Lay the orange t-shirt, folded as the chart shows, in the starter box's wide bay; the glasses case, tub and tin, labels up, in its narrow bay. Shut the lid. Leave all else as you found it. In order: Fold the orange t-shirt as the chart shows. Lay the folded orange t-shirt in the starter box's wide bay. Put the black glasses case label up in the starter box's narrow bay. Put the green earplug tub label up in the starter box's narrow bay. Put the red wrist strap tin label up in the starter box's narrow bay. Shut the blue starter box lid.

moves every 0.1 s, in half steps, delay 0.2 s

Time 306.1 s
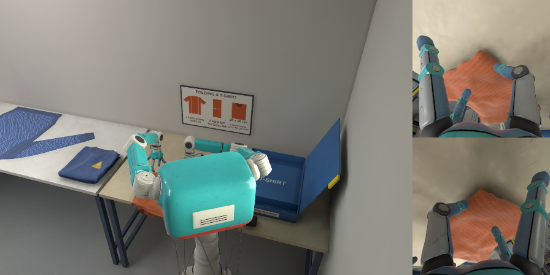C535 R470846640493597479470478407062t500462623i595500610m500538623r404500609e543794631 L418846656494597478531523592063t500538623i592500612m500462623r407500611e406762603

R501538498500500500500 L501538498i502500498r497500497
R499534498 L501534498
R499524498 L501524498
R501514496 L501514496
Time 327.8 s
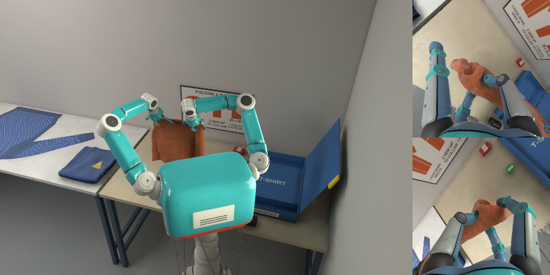C535 R484759643516588545472548417004t500491624i543500624m500508622r425500621e548712625 L431759661515588545528452583005t500509623i583500619m500491622r415500618e386710574

L502496499 B501498459
B501497450
R502498500 L502498500500502500500 B501495443
B502493436
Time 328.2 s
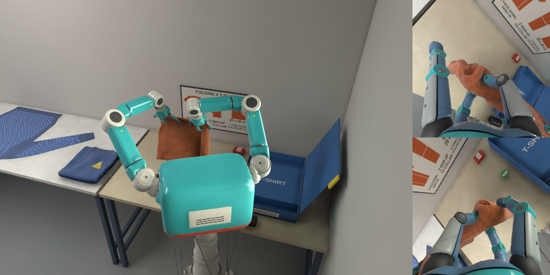C535 R494759644520588544464548420004t500491624i543500624m500508622r425500621e554712621 L443759667520588544536452580005t500509623i583500619m500491622r415500618e389710583

L502498500 B502491432
B502489431
R502498498 B501486432
B501483433
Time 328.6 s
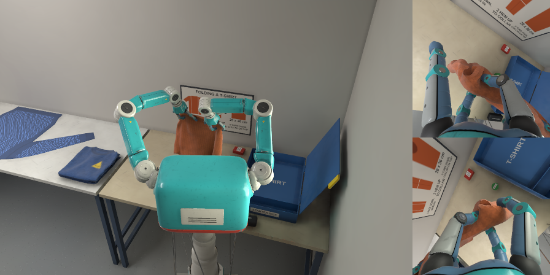C535 R517759643530588538446548431004t500491624i543500624m500508622r425500621e572712605 L474759678530588537555452569005t500509623i583500619m500491622r415500618e402710611

L500496498 B500480433
B499477437
B498474438
R499496498 B498472441
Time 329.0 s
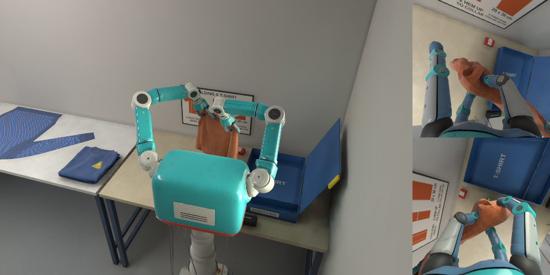C535 R539759638538588530432548445004t500491624i543500624m500508622r425500621e583712588 L504759682537588530569452555004t500508622i583500619m500491622r415500618e419710633

B499469447
B499467451
B500465459
B501463461
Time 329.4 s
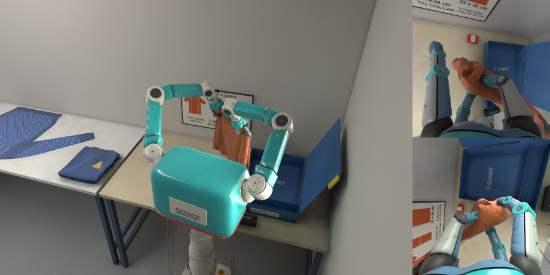C535 R553759631542588523424548457004t500491624i543500624m500508622r425500621e588712575 L525759680542588523577452543004t500508622i583500619m500491622r415500618e433710645

B502462473
L497496499 B503460484
hold
R498496497
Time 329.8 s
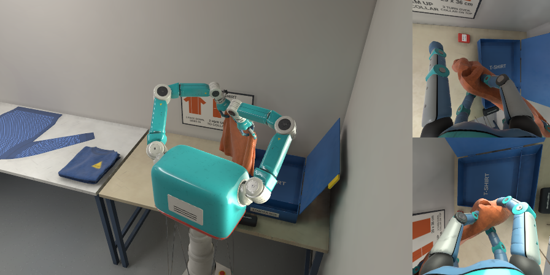C535 R558759627544588520421548462004t500491624i543500624m500508622r425500621e589712568 L534759677543588520580452537004t500508622i583500619m500491623r415500618e440710650

hold
hold
L497498499
hold
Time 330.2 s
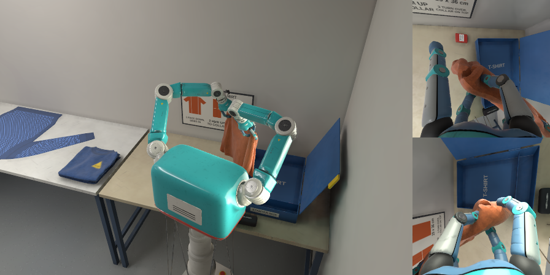C535 R558759626544588520420548463004t500491624i543500624m500508622r425500621e589712567 L535759677544588520580452536004t500508622i583500619m500491623r415500618e441710651

hold
hold
B500500500
hold
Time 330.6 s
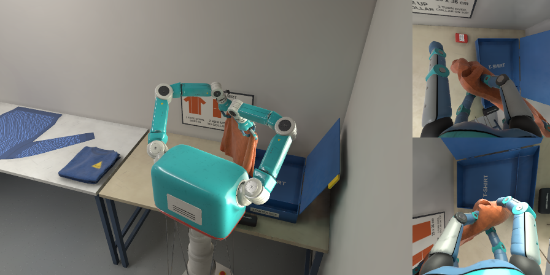C535 R559759626544588520420548463004t500491624i543500624m500508622r425500621e589712567 L535759677544588520580452536004t500508622i583500619m500491623r415500618e441710651

hold
R494498502500498500500 L492496503500498500500
L490500507
L496496498
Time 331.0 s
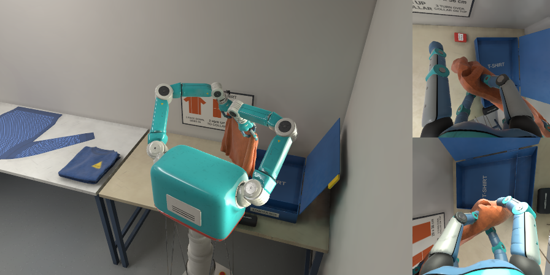C535 R559759625544588520420548464004t500491624i543500624m500508622r425500622e589712566 L536759675544588519580452536004t500508622i583500619m500491623r415500618e441710650

R502494492 L504494491
R503496493500502500500
L503498501500502500500
R500498500
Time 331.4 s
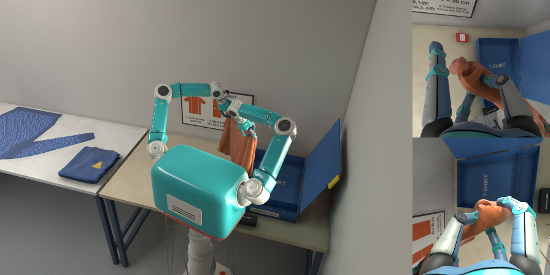C535 R558759626544588520421548463004t500491624i543500624m500508622r425500622e589712567 L535759676543588520580452537004t500508622i583500619m500491623r415500618e441710650

hold
hold
hold
hold
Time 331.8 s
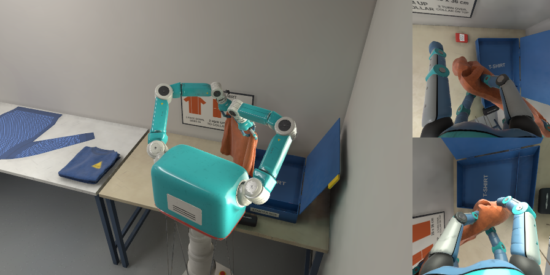C535 R558759626544588520421548463004t500491624i543500624m500508622r425500622e589712567 L535759677543588519580452536004t500508622i583500619m500491623r415500618e441710651

hold
hold
hold
hold
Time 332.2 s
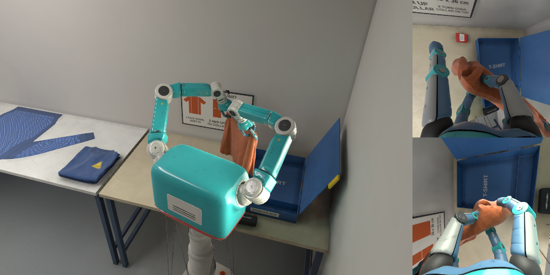C535 R559759626544588520420548463004t500491624i543500624m500508622r425500622e589712567 L535759677543588519580452536004t500508622i583500619m500491623r415500618e441710651

hold
hold
hold
L499496498
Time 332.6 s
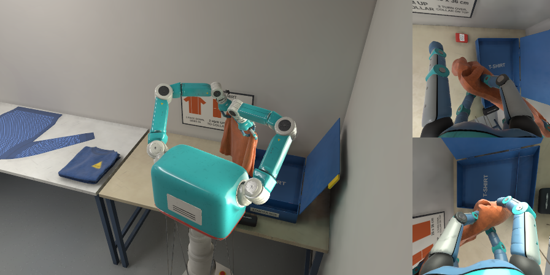C535 R558759627544588520420548463004t500491624i543500624m500508622r425500622e589712567 L535759677543588519580452536004t500508622i583500619m500491623r415500618e441710651

hold
hold
hold
hold
hold
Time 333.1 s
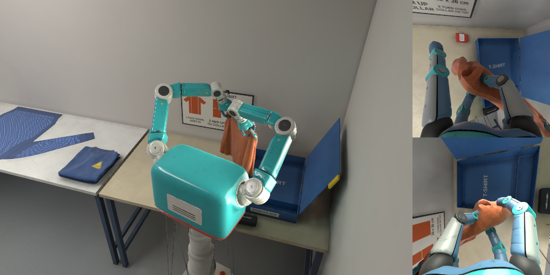C535 R558759627544588520420548463004t500491624i543500624m500508622r425500622e589712567 L535759677543588519580452536004t500508622i583500619m500491623r415500618e441710651

hold
hold
hold
hold
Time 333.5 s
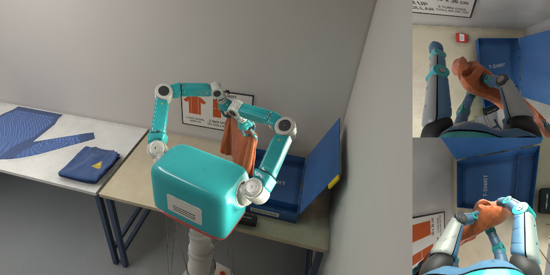C535 R558759626544588520421548463004t500491624i543500624m500508622r425500622e589712567 L535759677543588519580452536004t500508622i583500619m500491623r415500618e441710651

hold
hold
hold
hold
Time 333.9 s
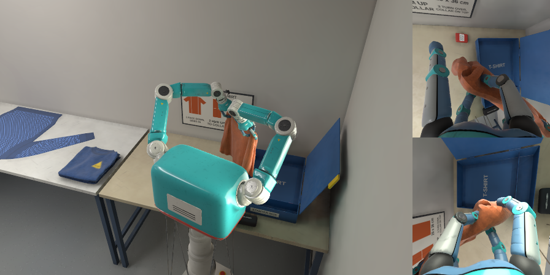C535 R558759626544588520421548463004t500491624i543500624m500508622r425500622e589712567 L535759677543588519580452536004t500508622i583500619m500491623r415500618e441710651

hold
hold
hold
hold
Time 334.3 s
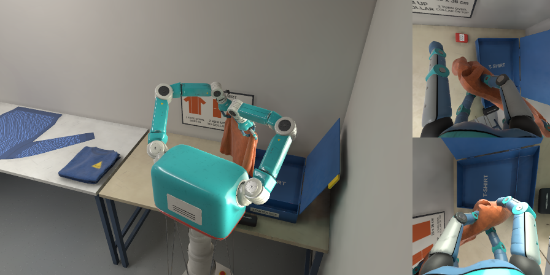C535 R558759626544588520420548463004t500491624i543500624m500508622r425500622e589712567 L535759677543588519580452536004t500508622i583500619m500491623r415500618e441710651

hold
hold
hold
hold
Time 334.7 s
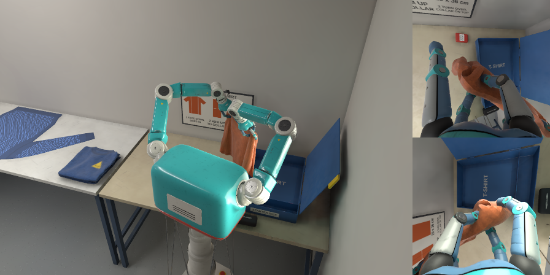C535 R558759626544588520420548463004t500491624i543500624m500508622r425500622e589712567 L535759677543588519580452536004t500508622i583500619m500491623r415500618e441710651

hold
hold
hold
hold
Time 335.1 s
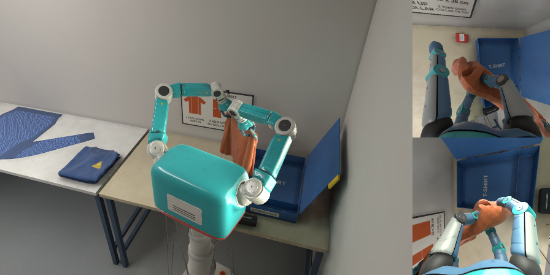C535 R558759626544588520420548463004t500491624i543500624m500508622r425500622e589712567 L535759677543588519580452536004t500508622i583500619m500491623r415500618e441710651

E487513
E464536
E442557
E438562
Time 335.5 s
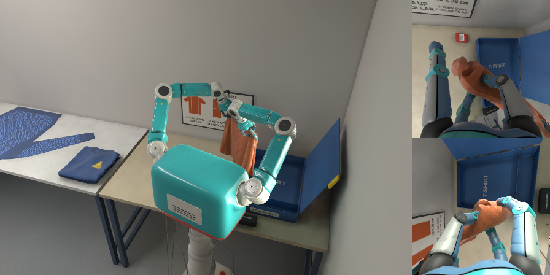C535 R558759626544588520420548463004t500491624i543500624m500508622r425500622e589712567 L535759677543588519580452536004t500508622i583500619m500491623r415500618e441710651

E455545
hold
hold
hold
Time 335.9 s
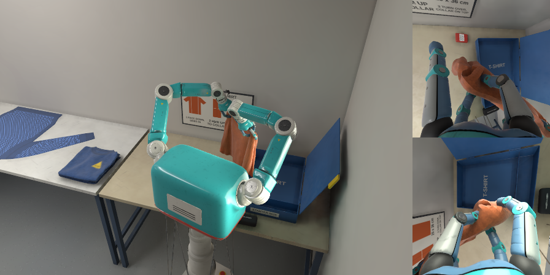C535 R559759626544588520420548463004t500491624i543500624m500508622r425500622e589712567 L535759677543588519580452536004t500508622i583500619m500491623r415500618e441710651

hold
hold
hold
hold
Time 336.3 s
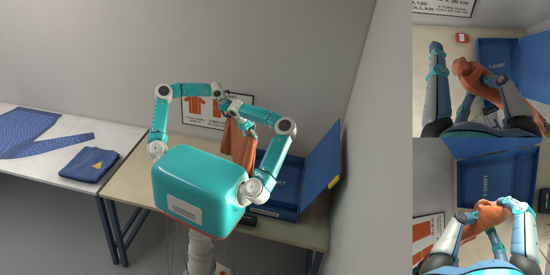C535 R559759626544588520420548463004t500491624i543500624m500508622r425500622e589712567 L535759677543588519580452536004t500508622i583500619m500491623r415500618e441710651

hold
hold
hold
hold
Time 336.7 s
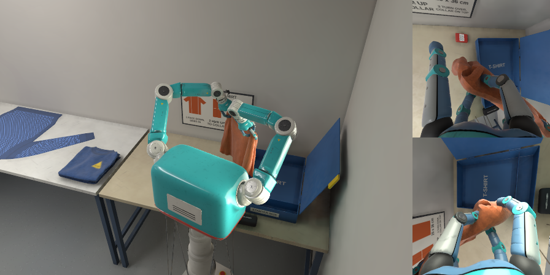C535 R559759626544588520420548463004t500491624i543500624m500508622r425500622e589712567 L535759677543588519580452536004t500508622i583500619m500491623r415500618e441710651

hold
hold
hold
hold
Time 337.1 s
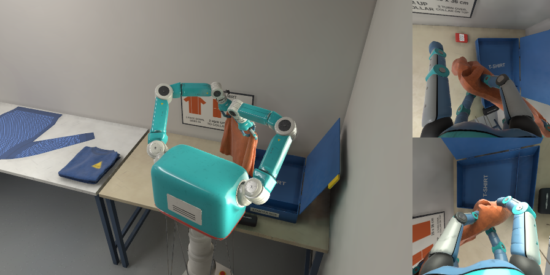C535 R559759626544588520420548463004t500491624i543500624m500508622r425500622e589712567 L535759677543588519580452536004t500508622i583500619m500491623r415500618e441710651

hold
hold
hold
hold
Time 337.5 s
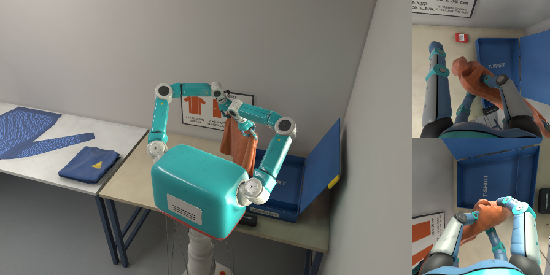C535 R559759626544588520420548463004t500491624i543500624m500508622r425500622e589712567 L535759677543588519580452536004t500508622i583500619m500491623r415500618e441710651

hold
hold
hold
hold
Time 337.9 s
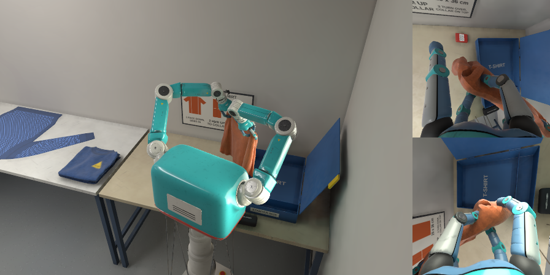C535 R559759626544588520420548463004t500491624i543500624m500508622r425500622e589712567 L535759677543588519580452536004t500508622i583500619m500491623r415500618e441710651

hold
hold
hold
hold
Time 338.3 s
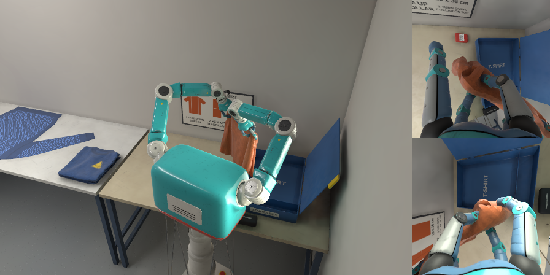C535 R559759626544588520420548463004t500491624i543500624m500508622r425500622e589712567 L535759677543588519580452536004t500508622i583500619m500491623r415500618e441710651

hold
hold
hold
hold
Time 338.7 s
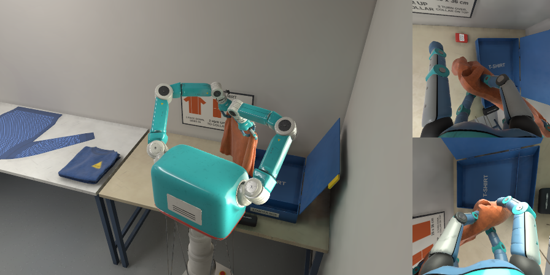C535 R559759626544588520420548463004t500491624i543500624m500508622r425500622e589712567 L535759677543588519580452536004t500508622i583500619m500491623r415500618e441710651

hold
hold
hold
hold
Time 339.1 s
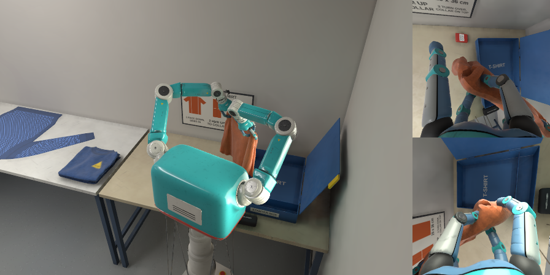C535 R559759626544588520420548463004t500491624i543500624m500508622r425500622e589712567 L535759677543588519580452536004t500508622i583500619m500491623r415500618e441710651

hold
hold
hold
hold
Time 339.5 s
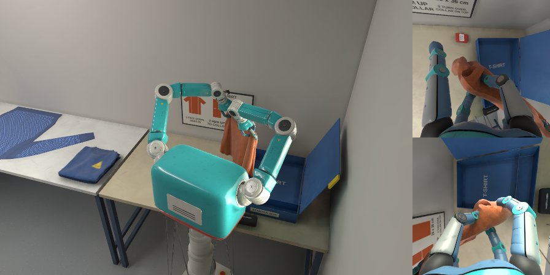C535 R559759626544588520420548463004t500491624i543500624m500508622r425500622e589712567 L535759677543588519580452536004t500508622i583500619m500491623r415500618e441710651

hold
hold
hold
hold
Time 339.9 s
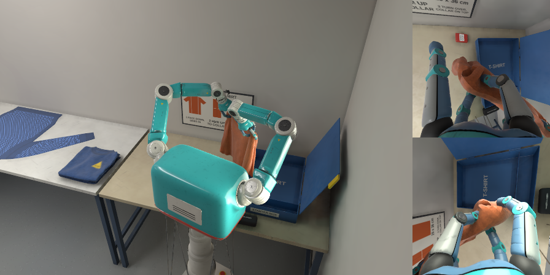C535 R559759626544588520420548463004t500491624i543500624m500508622r425500622e589712567 L535759677543588519580452536004t500508622i583500619m500491623r415500618e441710651

hold
hold
hold
hold
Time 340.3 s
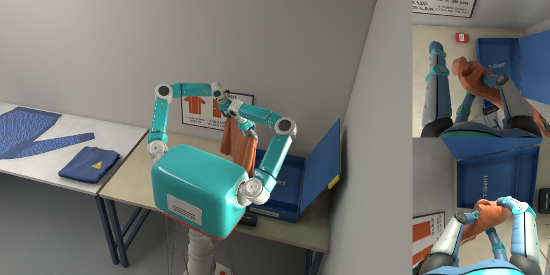C535 R559759626544588520420548463004t500491624i543500624m500508622r425500622e589712567 L535759677543588519580452536004t500508622i583500619m500491623r415500618e441710651

hold
hold
hold
hold
